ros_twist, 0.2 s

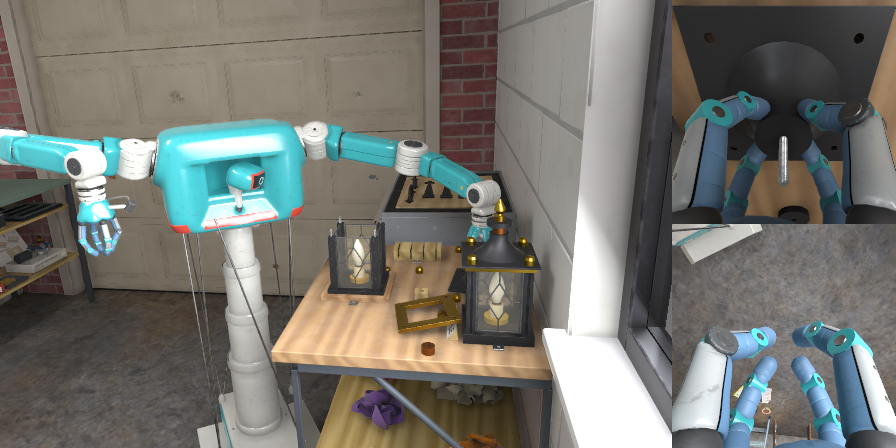R 318 -377 226, 0 0 -100, 40 -92 0, 22, tips 0 -18 123, 18 0 124, 0 18 124, -17 0 123. L 497 601 54, -1 1 -100, 7 -100 -1, 35, tips 0 23 122, 24 0 122, 0 -25 122, -25 0 122. Base. Camera 1685 -244 645, -90 32 -30, 35 94 -6

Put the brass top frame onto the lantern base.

right_twist: {linear: {x: 0.000, y: 0.000, z: 0.000}, angular: {x: 0.00, y: 0.00, z: 0.00}}
right_gripper: {position: 0.022}
right_thumb: {thumb_x: 0.000, thumb_y: 0.000, thumb_z: 0.000}
right_index: {index_x: 0.000, index_y: 0.000, index_z: 0.000}
right_middle: {middle_x: 0.000, middle_y: 0.000, middle_z: 0.000}
right_ring: {ring_x: 0.000, ring_y: 0.000, ring_z: 0.000}
left_twist: {linear: {x: -0.001, y: -0.009, z: 0.125}, angular: {x: 0.00, y: 0.00, z: 0.00}}
left_gripper: {position: 0.020}
left_thumb: {thumb_x: 0.000, thumb_y: 0.000, thumb_z: 0.000}
left_index: {index_x: 0.000, index_y: 0.000, index_z: 0.000}
left_middle: {middle_x: 0.000, middle_y: 0.000, middle_z: 0.000}
left_ring: {ring_x: 0.000, ring_y: 0.000, ring_z: 0.000}
cmd_vel: {linear: {x: 0.000, y: 0.000}, angular: {z: 0.00}}
